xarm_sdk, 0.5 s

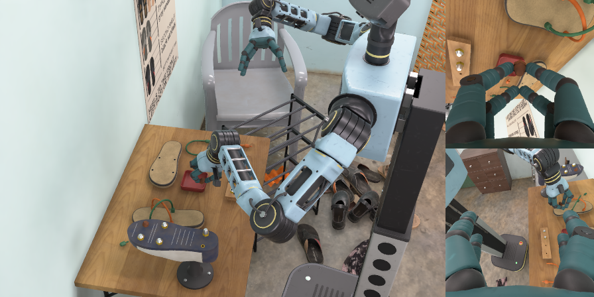R 389 -102 418, -30 80 -51, 95 24 -19, 112, tips 19 -66 131, 19 66 131, -19 66 131, -19 -66 131. L 488 163 157, 42 -17 -89, 78 57 26, 14, tips 18 15 131, 19 -15 131, -19 -8 128, -19 7 129. Base. Camera -13 1266 1341, 27 -70 -66, -93 -37 0
right.set_servo_cartesian([389.3, -101.5, 417.8, -159.2, -56.8, 86.3])
right.set_gripper_position(850)
right.move_thumb(18.6, -65.9, 131.2)
right.move_index(18.6, 65.7, 131.2)
right.move_middle(-18.6, 65.7, 131.2)
right.move_ring(-18.6, -65.7, 131.2)
left.set_servo_cartesian([488.5, 163.2, 156.7, 164.0, 22.0, 120.1])
left.set_gripper_position(105)
left.move_thumb(18.2, 14.9, 130.7)
left.move_index(18.6, -15.1, 131.2)
left.move_middle(-18.6, -7.6, 128.4)
left.move_ring(-18.6, 7.1, 128.6)
base.move(0.0, 0.0, 0.0)

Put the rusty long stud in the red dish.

right.set_servo_cartesian([389.4, -102.1, 417.8, -159.1, -56.9, 86.2])
left.set_servo_cartesian([526.5, 87.6, 120.2, 179.5, 30.9, 148.3])
left.set_gripper_position(0)
left.move_thumb(18.2, 9.4, 128.9)
left.move_index(18.6, -5.6, 128.3)
left.move_middle(-18.6, -7.5, 128.3)
left.move_ring(-18.6, 6.9, 128.5)
base.move(0.0, -0.1, 0.0)
